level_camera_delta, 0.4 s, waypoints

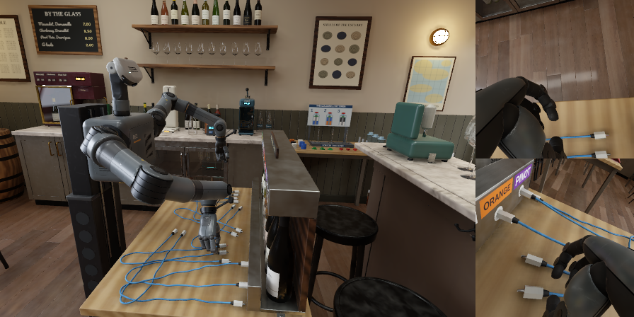R -69 609 833, 24 97 5, -21 11 -97, 11, tips 17 27 107, 26 66 108, 6 43 75, -13 40 67. L -61 454 1475, 32 80 -51, 36 -60 -72, 11, tips 17 -27 107, 26 -65 109, 6 -44 75, -13 -40 67. Base. Camera 636, 1 28 96, 100 -2 0

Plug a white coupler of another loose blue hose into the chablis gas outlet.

R501519500499500499501t500501500i500499500m500500500r500500500 L500499499500500500501t500500500i500500500m500501499r500500500 B500500500
